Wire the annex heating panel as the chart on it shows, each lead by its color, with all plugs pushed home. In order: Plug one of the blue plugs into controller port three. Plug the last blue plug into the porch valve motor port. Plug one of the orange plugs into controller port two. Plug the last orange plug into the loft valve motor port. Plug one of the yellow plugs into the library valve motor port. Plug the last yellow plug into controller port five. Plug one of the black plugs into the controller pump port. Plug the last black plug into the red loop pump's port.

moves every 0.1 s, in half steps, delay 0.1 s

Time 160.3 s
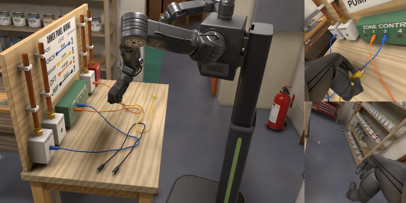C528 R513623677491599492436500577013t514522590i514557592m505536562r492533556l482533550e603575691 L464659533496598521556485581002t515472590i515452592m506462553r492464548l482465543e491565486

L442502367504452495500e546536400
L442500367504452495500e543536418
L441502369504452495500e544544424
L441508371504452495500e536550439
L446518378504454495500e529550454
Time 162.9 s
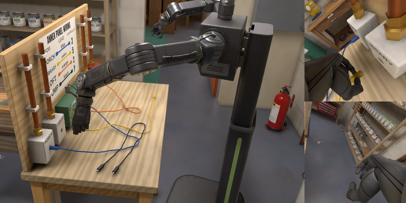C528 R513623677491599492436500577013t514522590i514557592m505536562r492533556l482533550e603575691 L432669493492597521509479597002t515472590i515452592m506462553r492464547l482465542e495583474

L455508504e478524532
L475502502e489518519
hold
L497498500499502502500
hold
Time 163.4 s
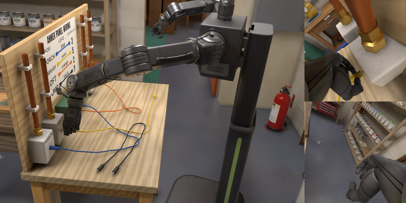C528 R513623677491599492436500577013t514522590i514557592m505536562r492533556l482533550e603576691 L425670493492597521510479597002t515472590i515452592m506462553r492464547l482465542e492586478

hold
hold
L498498499i505519485
L494498498
L493498499
L493498499
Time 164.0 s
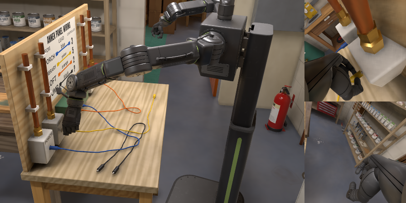C528 R513623677491599492436500577013t514522590i514557592m505536562r492533556l482533550e603576691 L425670493492597521511480597002t515472590i515452592m506462553r492464547l482465542e492586479

L492498501
L492498501502500501500
hold
hold
L497500500
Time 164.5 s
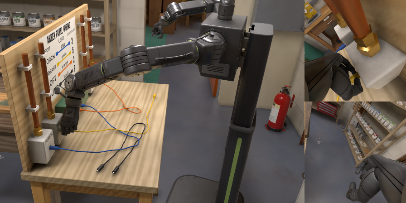C528 R513623677491599492436500577013t514522590i514557592m505536562r492533556l482533550e603575691 L423670493492597522511479597002t515472590i515452592m506462553r492464547l482465542e491587480

hold
hold
hold
L496498502
L493498502
L489498504
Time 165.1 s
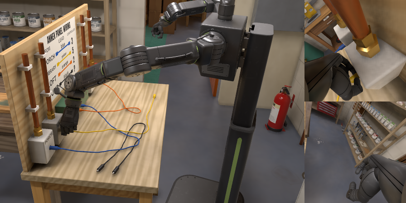C528 R513623677491599492436500577013t514522590i514557592m505536562r492533556l482533550e603575691 L423670493491597522511479597002t514472590i515452592m506462553r492464547l482465542e491587480

L486498504
L485498505
L485498505
hold
hold
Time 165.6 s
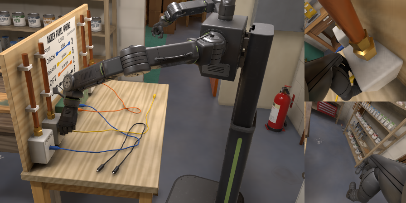C528 R513623676491599492436500577013t514522590i514557592m505536562r492533556l482533550e603575691 L421670494492597522511479597002t513471590i515452592m506462553r492464547l482465542e490588482

hold
hold
hold
L497498500500500500500t502491496i502511493
L501498498t501500500i500501500
L504494498t500501500i499499500
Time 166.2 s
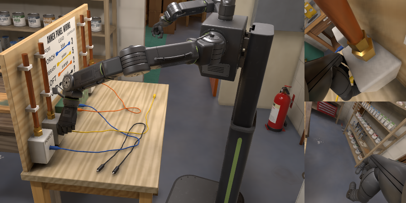C528 R513623677491599492436500577013t514522590i514557592m505536562r492533556l482533550e603575691 L421670493491597522510479597003t513472590i519451592m506462553r492464547l482465542e490588482

L508484496t500501500i497499500
L522468493t500502499i499499499
L536448494500502500500t500503500i499498499
L556436508500508500500t500506500i499492499m500501503r500500501l500501503
L570436528499516502500t501504501i499493500m500500505r500503503
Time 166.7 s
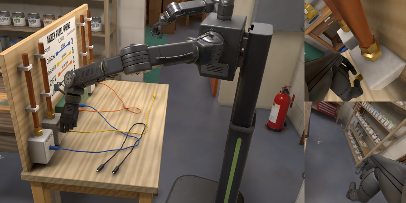C528 R513623677491599492436500577013t514522590i514557592m505536562r492533556l482533550e603576691 L425663493491597522512480597009t513476590i515447592m506463554r492464548l482465543e494583476

L581450559497526503500t501502500i499496500m500500505r500502505l501501505
L586468587497536503500m500500505r500501503l500501502
L589484605497542503500m500501504r500500502l500500501
L592494615496544505500r500500502l500500501e498484506
L595496617496546505500
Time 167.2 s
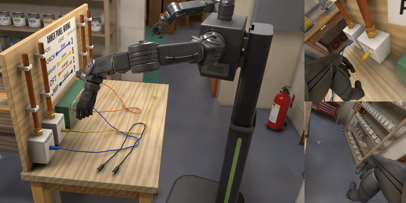C528 R513623677491599492436500577013t514522590i514557592m505536562r492533556l482533550e603575691 L442657509493598521534483592013t514478590i514443592m506464561r492466553l482467547e498579470

L596498618496546505500m499500501r500500503l501501503
L595500620497548503500r500500502l500500501
L593500619497548503500l500500501
L593500619497548503500l500500501e461484567
L593500619497546503500e457474582
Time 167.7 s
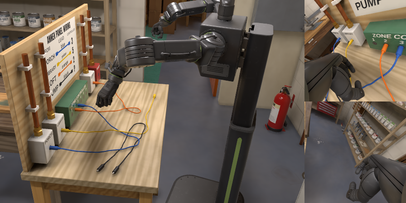C528 R513623677491599492436500577013t514522590i514557592m505536562r492533556l482533550e603576691 L460656533496598519562487577013t514478590i514443592m505464562r492466555l482467550e493577477

L595500620498546506500e454466603
L596500621498548506500e456454628
L595500620496548505500e466440655
L595500617497548503500e480430672
L593502616497546503500e498432682
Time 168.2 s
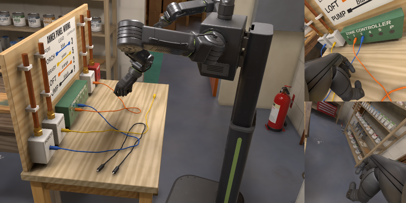C528 R513623677491599492436500577013t514522590i514557592m505536562r492533556l482533550e603575691 L478656557498598518584492553013t514478590i514443592m505464562r492466555l482467550e485567503

L594500614496546505500e515440686
L594500614496546505500e527456675
L593500613496546505500e533478656
L591508612496546505500
L587520608496546505500
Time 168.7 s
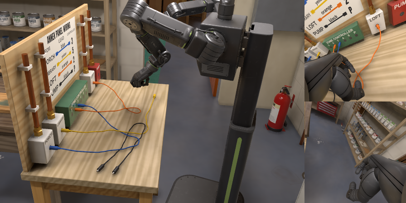C528 R513623677491599492436500577013t514522590i514557592m505536562r492533556l482533550e603575691 L496657581500599515597496525013t514478590i514443592m505464562r492466555l482467550e490559537

L579546596496548505500e513570593
L568568584497546503500e500608565
L555580568499542504500e490630539
L543580552500536503500e492622522
L528558532500524503500e497588513
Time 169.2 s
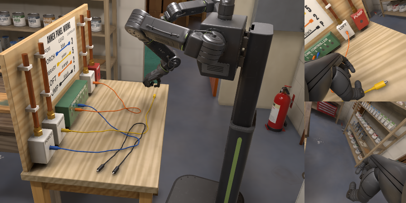C528 R513623677491599492436500577013t514522590i514557592m505536562r492533556l482533550e603575691 L509669598501599512600499495013t514478590i514443592m505464562r492466555l482467550e491578552

L515532516e499546507
hold
hold
hold
hold
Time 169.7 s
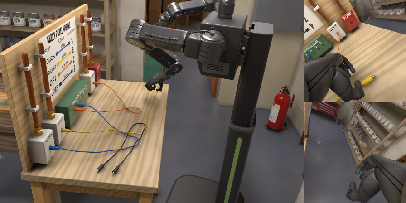C528 R513623677491599492436500577013t514522590i514557592m505536562r492533556l482533550e603574691 L511673600501599512599500489013t514478590i514443592m505464562r492466555l482467550e491584553

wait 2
L501498496
L500498494
hold
L501500496
hold
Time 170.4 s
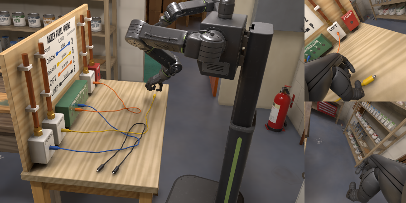C528 R513623677491599492436500577013t514522590i514557592m505536562r492533556l482533550e603574691 L511673599501599512599500489013t514478590i514443592m505464562r492466555l482467550e491583552

hold
L502506501
L503516505
L505530510500502500500e503534505
L505542512e502548501
L504544511501502498500e503550500
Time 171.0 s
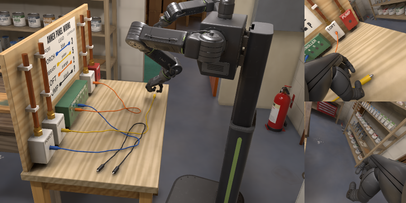C528 R513623677491599492436500577013t514522590i514557592m505536562r492533556l482533550e603574691 L511677601501599511599500489013t514478590i514443592m505464562r492466555l482467550e491588553

L504540508503502500500e503548497
L503532503
L502522501
L501514498
L501506498
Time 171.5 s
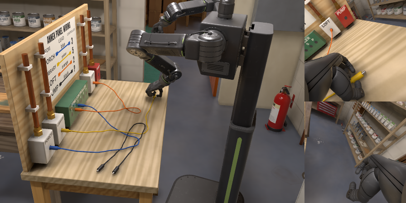C528 R513623677491599492436500577013t514522590i514557592m505536562r492533556l482533550e603574691 L511684603502599512599500488013t514478590i514443592m505464562r492466555l482467550e492595553

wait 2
Lt500497500i500503500
Lt501495500i501505500
Li501505500
Lt500497500i501505500
Li501505500
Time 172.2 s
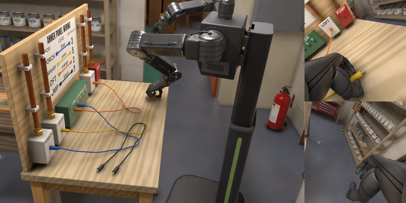C528 R513623677491599492436500577013t514522590i514557592m505536562r492533556l482533550e603574691 L512684603502599513599500488006t515474590i515447592m505464562r492466555l482467550e492595553

Lt500499500i500505500
Lt500502500i500501499
Lt500499499i500503498m500500499r500500499l500500499
Lt500497498m501500497r500500497l501500498
Lt501495498i501504498
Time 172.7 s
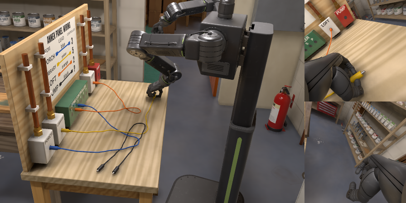C528 R513623677491599492436500577013t514522590i514557592m505536562r492533556l482533550e603574691 L511684603502599512599500488005t515474590i515451591m505464562r492466555l482467550e492595553

Lm500500497l501500498
Li501504499m500500497r500500498l500500498
Lt500496499r500500498l500500498
L501498498t500494498i500506498m500500498r500500498l500500498
L501492498t501488494i502511493m500499498r500499498
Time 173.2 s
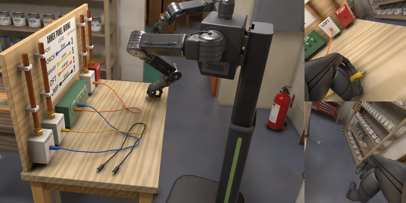C528 R513623677491599492436500577013t514522590i514557592m505536562r492533556l482533550e603574691 L512684603502599513599500488003t515473590i516451592m505464557r492466551l482467546e492595553

L501482498t502482490i503517488l500499499
L498466496500494500500t503481489i504517487m500499498r499499498l500499499e497466503
L494450492501486498500t503481489i504518487l500499498e496450502
L486436488504476495500m500500498r500499498e494432500
L480426483505466494500e495420493
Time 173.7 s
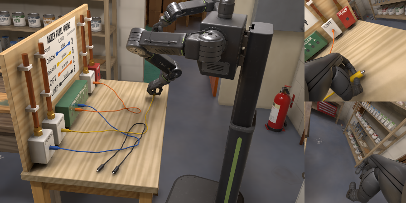C528 R513623677491599492436500577013t514522590i514557592m505536562r492533556l482533550e603574691 L511679602502599513600499492002t515472590i516452592m505462554r491465548l482466544e491588553

L476420479505458491500r500499499l500499499e496418486
L471420478505454491500e497420482
L468426476505452491500e498424477
L461436472506452492500e503428479
L453456465506450492500e502430476
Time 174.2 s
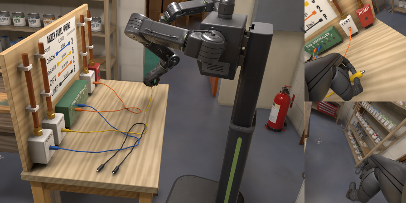C528 R513623677491599492436500577013t514522590i514557592m505536562r492533556l482533550e603574691 L505664599503598518598494521002t515472590i516452592m505463553r492464547l482465543e490572549

L441472458506450492500e499446467
L434484454505450491500e489468454
L428492452505452491500e483486446
L426496451505452491500
L426498448506452492500
